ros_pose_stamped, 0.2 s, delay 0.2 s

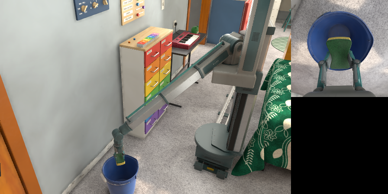R 733 569 345, 0 0 -100, -83 -57 0, 45. Base. Camera 167 1801 1740, 24 -81 -53, -96 -28 0
pose: {position: {x: 0.7333, y: 0.5694, z: 0.3453}, orientation: {x: 0.885, y: -0.466, z: 0.000, w: 0.001}}
gripper: {position: 0.0450}
base: {forward: 0.0000, left: 0.0000, turn_left: 0.000}

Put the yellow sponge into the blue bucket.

pose: {position: {x: 0.7333, y: 0.5694, z: 0.3311}, orientation: {x: 0.885, y: -0.466, z: 0.000, w: 0.001}}
gripper: {position: 0.0435}
